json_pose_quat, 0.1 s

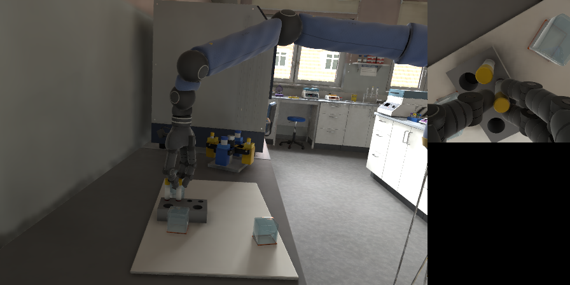R 970 -111 116, 1 0 -100, -55 -83 0, 6, tips 0 -16 177, 15 11 179, -15 14 178. Base. Camera 922 786 463, -6 -97 -24, -100 4 7
{"arm": {"position": [0.970, -0.111, 0.116], "rotation": [0.000, 0.958, -0.288, 0.004], "gripper": 0.006, "thumb": [0.000, -0.016, 0.177], "index": [0.015, 0.011, 0.179], "middle": [-0.015, 0.014, 0.178]}, "base": [0.000, 0.000, 0.000]}

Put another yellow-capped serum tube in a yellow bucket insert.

{"arm": {"position": [0.970, -0.111, 0.120], "gripper": 0.000, "thumb": [0.000, -0.008, 0.174], "index": [0.015, 0.006, 0.176], "middle": [-0.015, 0.011, 0.177]}}
